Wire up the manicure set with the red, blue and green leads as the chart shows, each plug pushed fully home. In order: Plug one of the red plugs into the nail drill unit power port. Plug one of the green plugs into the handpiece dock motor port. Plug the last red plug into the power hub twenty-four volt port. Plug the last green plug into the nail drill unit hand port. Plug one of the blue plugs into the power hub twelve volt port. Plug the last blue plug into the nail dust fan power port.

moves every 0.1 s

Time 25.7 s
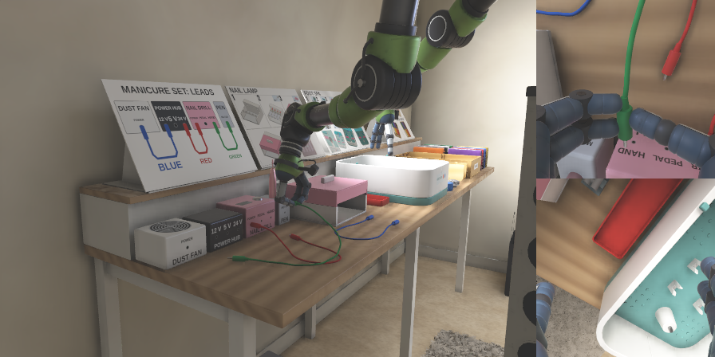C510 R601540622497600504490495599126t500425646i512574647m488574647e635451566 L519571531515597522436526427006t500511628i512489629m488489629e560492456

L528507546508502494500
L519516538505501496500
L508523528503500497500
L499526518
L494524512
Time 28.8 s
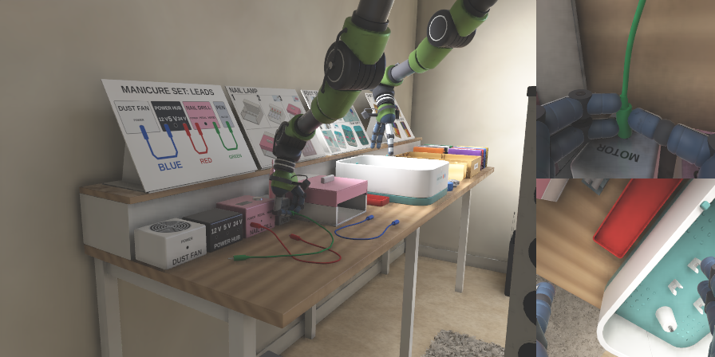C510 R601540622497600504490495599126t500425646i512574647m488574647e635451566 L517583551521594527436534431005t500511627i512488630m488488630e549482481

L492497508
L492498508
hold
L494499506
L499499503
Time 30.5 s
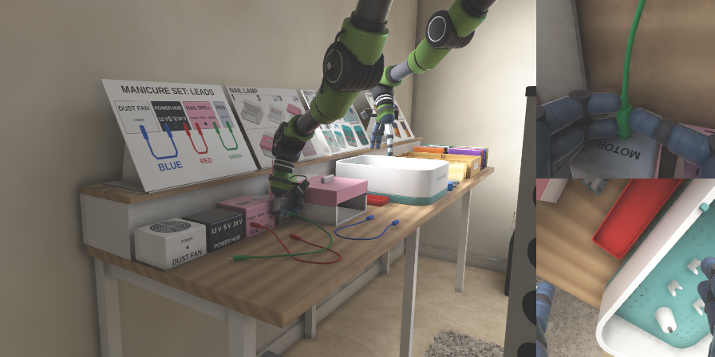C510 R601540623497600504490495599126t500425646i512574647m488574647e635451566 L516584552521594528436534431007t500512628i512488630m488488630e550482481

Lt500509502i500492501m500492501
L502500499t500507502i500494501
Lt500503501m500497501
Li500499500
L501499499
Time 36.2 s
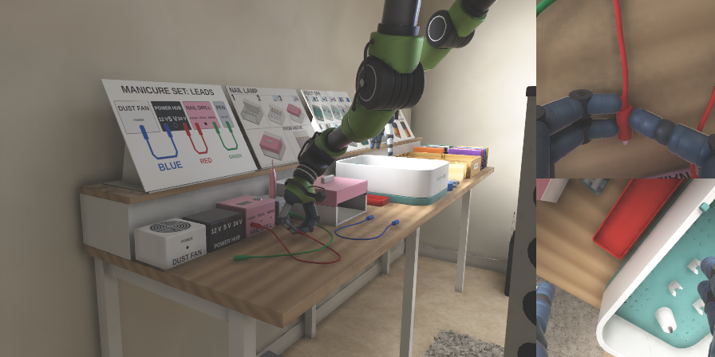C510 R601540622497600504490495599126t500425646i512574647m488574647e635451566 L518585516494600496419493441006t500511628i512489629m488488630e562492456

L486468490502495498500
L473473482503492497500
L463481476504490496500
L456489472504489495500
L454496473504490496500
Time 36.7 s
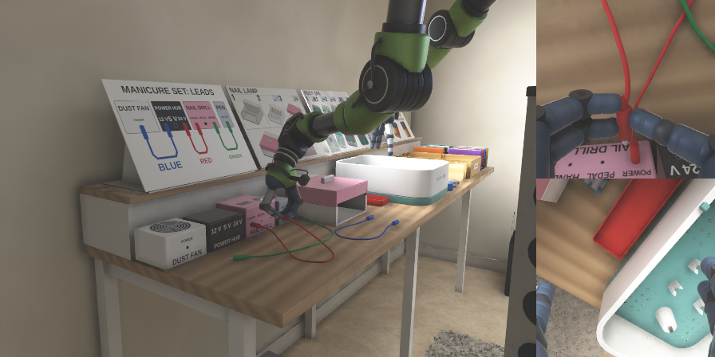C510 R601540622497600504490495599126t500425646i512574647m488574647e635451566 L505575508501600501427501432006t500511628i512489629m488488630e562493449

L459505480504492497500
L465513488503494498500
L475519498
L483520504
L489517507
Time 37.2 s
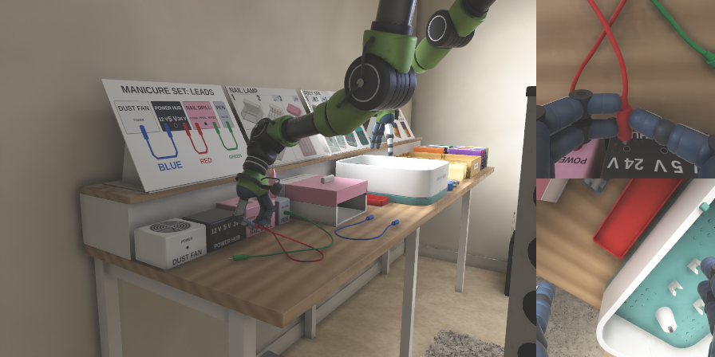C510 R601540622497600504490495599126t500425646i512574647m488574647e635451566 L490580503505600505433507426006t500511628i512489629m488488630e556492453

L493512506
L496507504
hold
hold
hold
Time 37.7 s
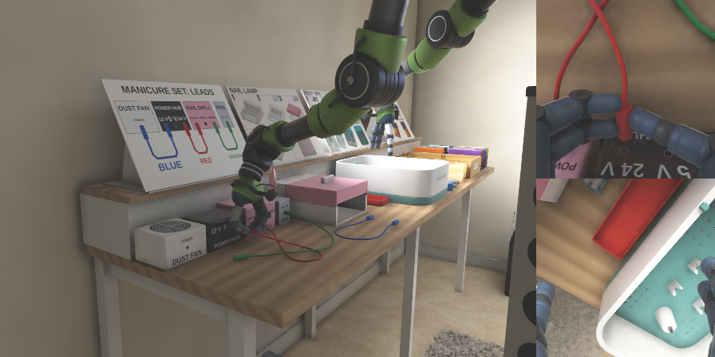C510 R601540622497600504490495599126t500425646i512574647m488574647e635451566 L488583505504600505433507426006t500511628i512489629m488488630e553491457

L500500501
L499500502500501500500
L498500503
L498500503
L498500503
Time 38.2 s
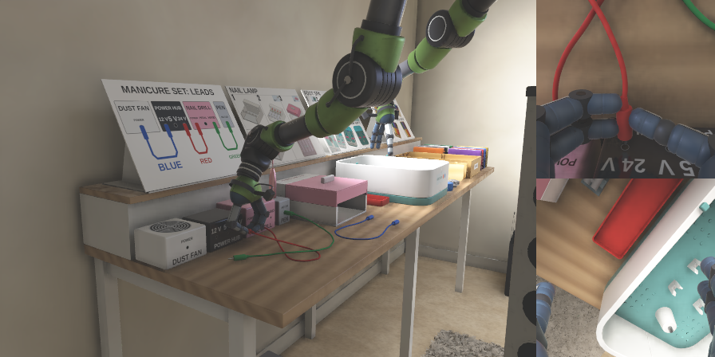C510 R601540623497600504490495599126t500425646i512574647m488574647e635451566 L487584506504600505432507427006t500511628i512489629m488488630e552490458

L498500503
L497499503
L497498503
L497497503
L497497503
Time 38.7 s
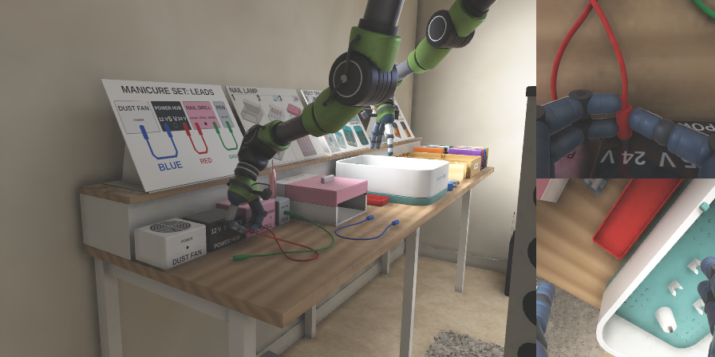C510 R601540622497600504490495599126t500425646i512574647m488574647e635451566 L485583507504600505432507427006t500511628i512489629m488488630e550490460

L496498504
L495498505
L495497505
L494497506
L493497507
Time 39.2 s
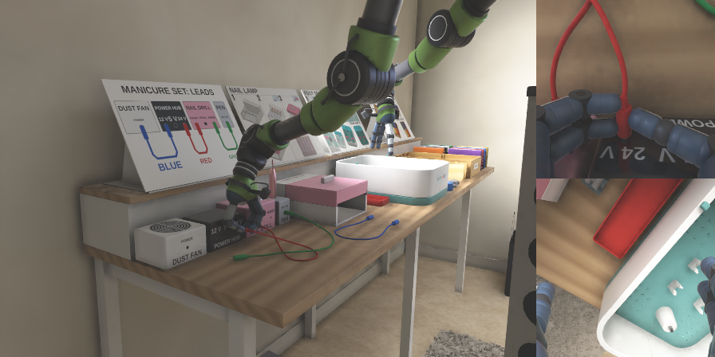C510 R601540622497600504490495599126t500425646i512574647m488574647e635451566 L484583508505600505432507427005t500511628i512488629m488488630e549489461

L492497507
L492498507
hold
L492499508
L493500507
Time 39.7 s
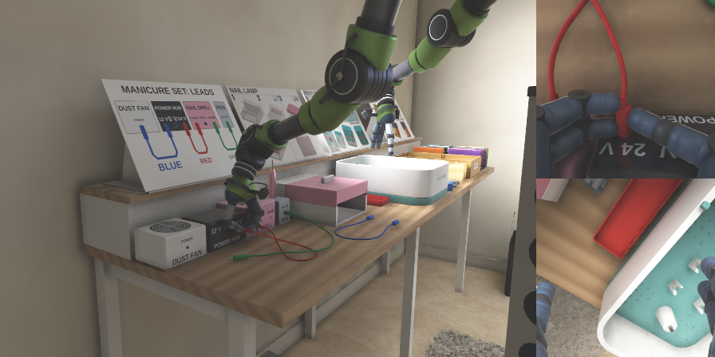C510 R601540622497600504490495599126t500425646i512574647m488574647e635450566 L483584508505600505432507427005t500510627i512488630m488488630e548489462

L498500503501500500500
L501499501
L503499500
L503499499
L503499499
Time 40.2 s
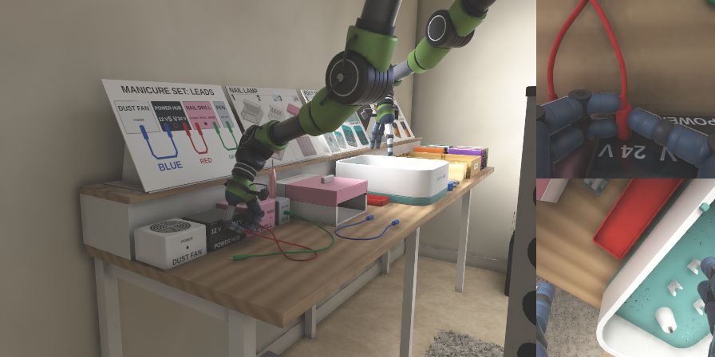C510 R601540622497600504490495599126t500425646i512574647m488574647e635450566 L484584508504600506432507427005t500510627i512488630m488488630e549489461

hold
Lt500494497i500506497m500507497
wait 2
Lt500495497i500505497m500506497
Lt500501499i500500499m500501499
L503500499t500507501i500495500m500495500
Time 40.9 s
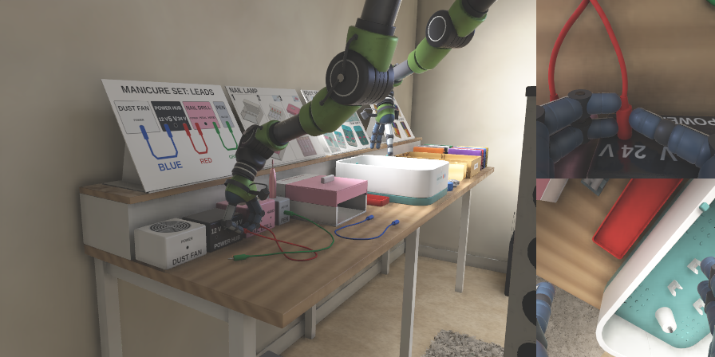C510 R601540623497600504490495599126t500425646i512574647m488574647e635451566 L484584508505600506432507427008t500512628i512488630m488487630e549489461

Lt500509501i500493500m500493500
Lt500509502i500493501m500493500
Lt500505501i500496501m500496500
Lt500501500
hold
L502495500
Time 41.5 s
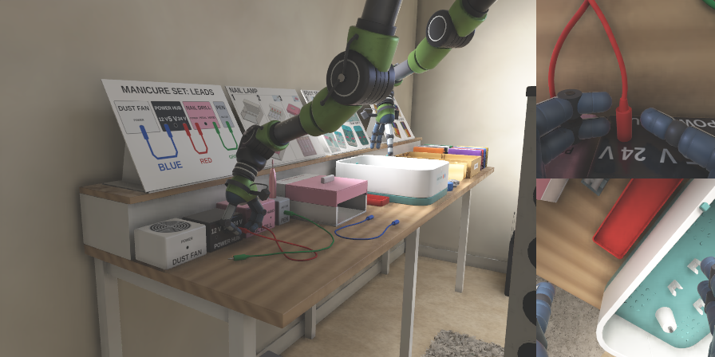C510 R601540622497600504490495599126t500425646i512574647m488574647e635451566 L484584508505600506432507427023t500521629i512481631m488481630e549489461

L503486498
L508478493500499500500
L517473486500498500500
L522476479499491501500
L521484473497481502500
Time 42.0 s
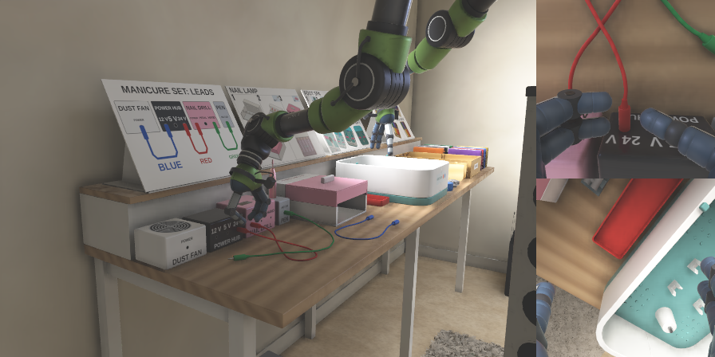C510 R601540623497600504490495599126t500425646i512574647m488574647e635451566 L488575504504600506435507424023t500520629i512481631m488481630e556492453

L513494470496471502500
L504500471496466502500
L498504473496465501500
L495505475495465501500
L493506475495466500500
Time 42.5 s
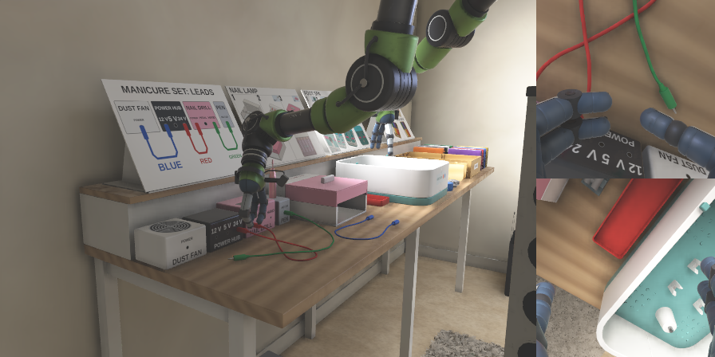C510 R601540622497600504490495599126t500425646i512574647m488574647e635451566 L490574491499600501478501402023t500520629i512481631m488481630e556492451

L492506474495466500500
L491506474495468499500
L492507474495472499500
L493505479497480499500
L497503487498489500500
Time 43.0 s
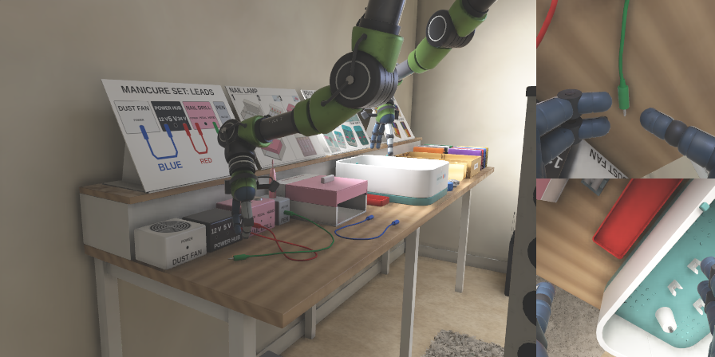C510 R601540622497600504490495599126t500425646i512574647m488574647e635451566 L486577480502600494524494403023t500520629i512481631m488481630e549491454

hold
hold
hold
L502506502500500500500
L501513504500499500500
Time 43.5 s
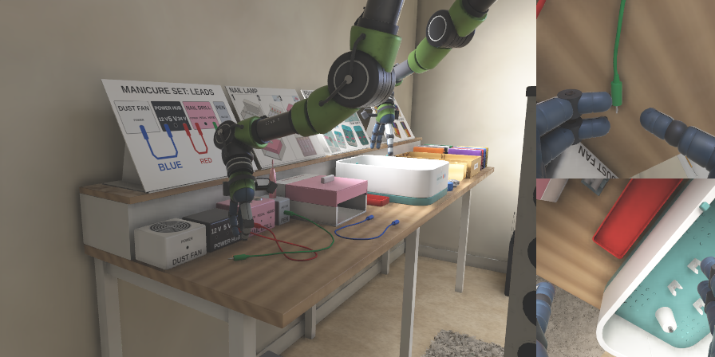C510 R601540622497600504490495599126t500425646i512574647m488574647e635451566 L485578479502600493528493404023t500520629i512481631m488481630e548490454

L501519504
L501520504500499500500
L502520502
L502518501
L502516500
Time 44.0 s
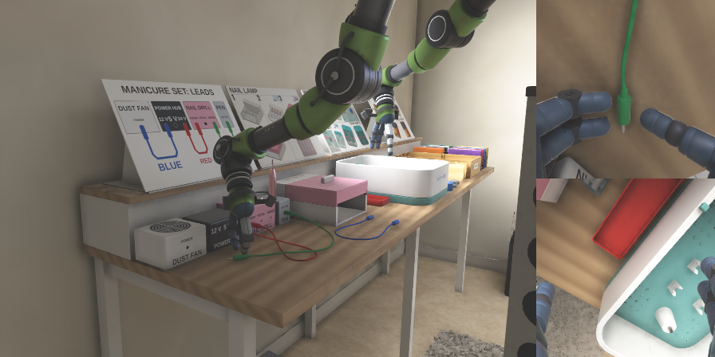C510 R601540623497600504490495599126t500425646i512574647m488574647e635451566 L485587480502600493529493404023t500520629i512481631m488481630e543488458

L503513499
L503509499
L503507499
hold
hold
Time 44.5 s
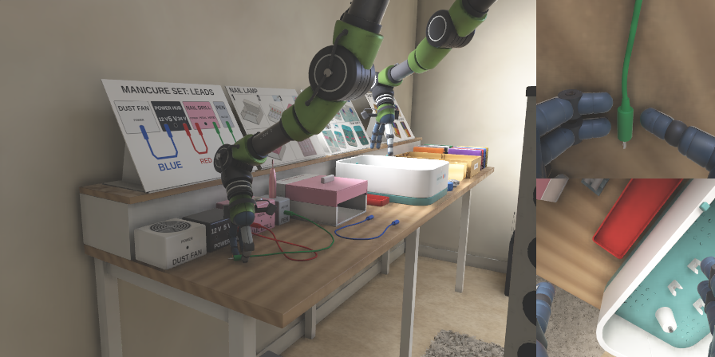C510 R601540622497600504490495599126t500425646i512574647m488574647e635451566 L485591481502600494529493404022t500520629i512482630m488481630e540487460

hold
Lt500496500i500503501m500503501
Li500504501m500504501
Lt500496500
Lt500496501i500504501m500504501
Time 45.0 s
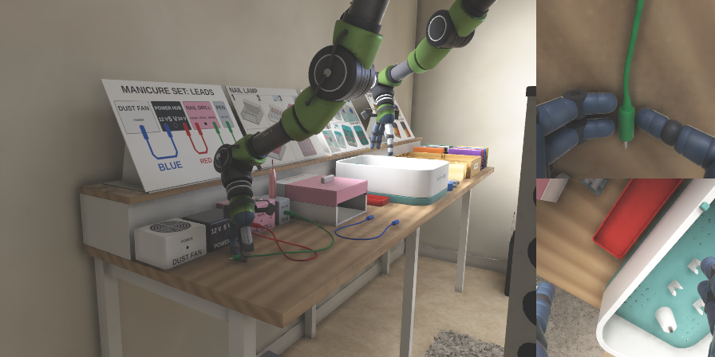C510 R601540623497600504490495599126t500425646i512574647m488574647e635451566 L485591481502600494529493404014t500516629i512485630m488485630e540487460

L503501498t500496501i500504501m500504501
Lt500496501i500504501m500504501
Lt500495500i500504500m500504500
Lt500501500i500502500m500499500
Lt500496497i500503498m500503498
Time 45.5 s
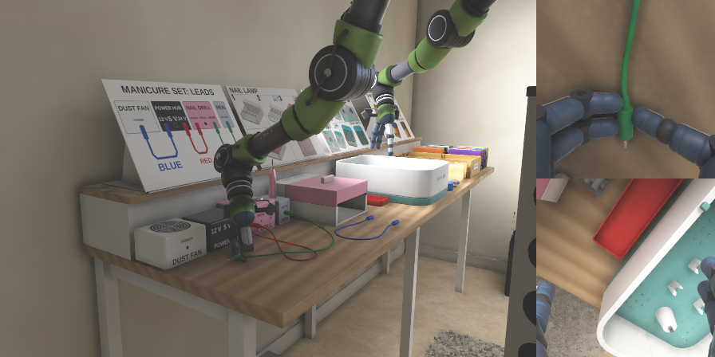C510 R601540622497600504490495599126t500425646i512574647m488574647e635451566 L485591480502600493529493404008t500513629i512489630m488488630e540487460

Lt500492495i500506497m500506497
Lt500488493i500508496m500509496
hold
hold
L503499499
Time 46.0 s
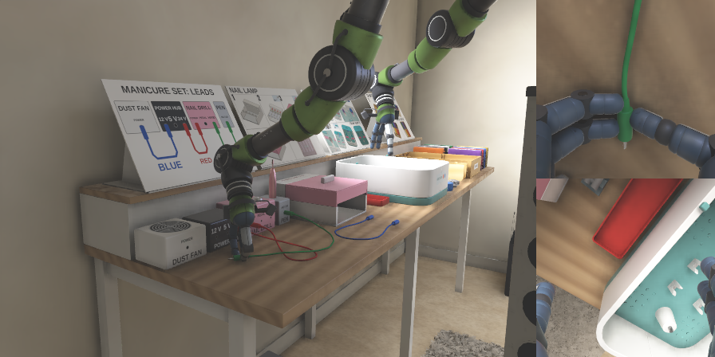C510 R601540622497600504490495599126t500425646i512574647m488574647e635451566 L485591481502600494529493404005t500512628i512490629m488489629e540487460

L503497499
L502493499
L501488499
L501479500
L503471500500501500500
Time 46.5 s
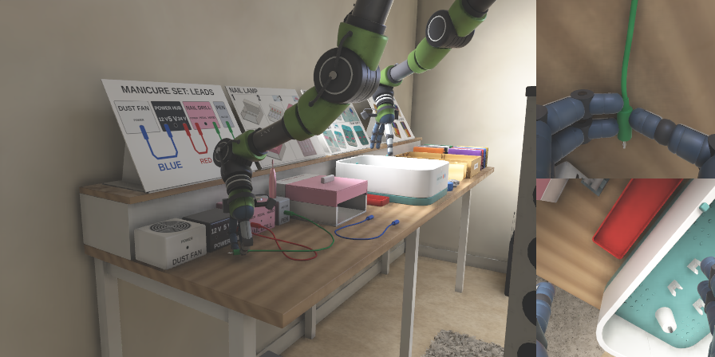C510 R601540623497600504490495599126t500425646i512574647m488574647e635451566 L485586480502600493529493404005t500511628i512490630m488488630e542488458

L505463505501506500500
L510460511502511501500
L518463524504518501500
L527469537505524501500
L532478546506529501500
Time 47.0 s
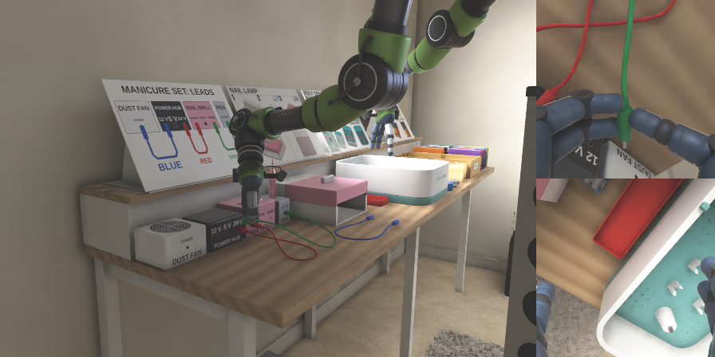C510 R601540622497600504490495599126t500425646i512574647m488574647e635451566 L491570490500600498505498400005t500511628i512490630m488488630e553492452

L534485549506531500500
L534491549506532499500
L534495550507532499500
L534498551507532498500
L534500551507531498500
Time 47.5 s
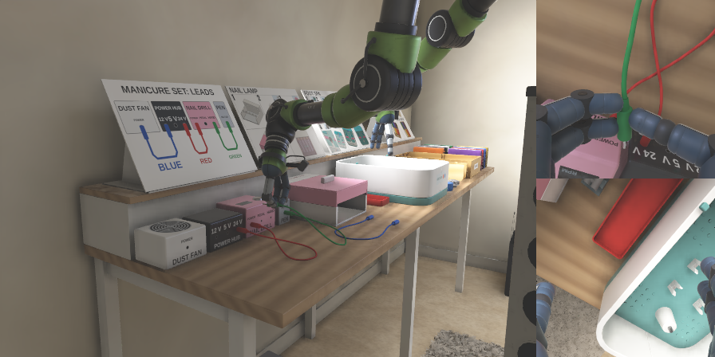C510 R601540622497600504490495599126t500425646i512574647m488574647e635451566 L506567512502600507457508410005t500511628i512490630m488488630e559492453

L532505552506528497500
L529511550505523497500
L519521541503516498500
L508530528502509499500
L498533516501504499500
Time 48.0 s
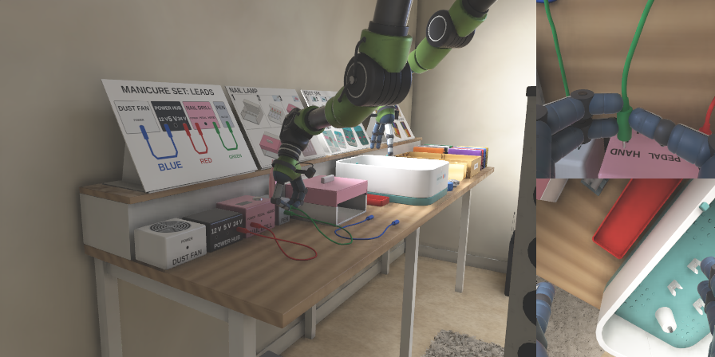C510 R601540623497600504490495599126t500425646i512574647m488574647e635451566 L514575531508599510434513426005t500511628i512490630m488488630e558490463

L493530510
L492522507
L493515505
L496508503
hold
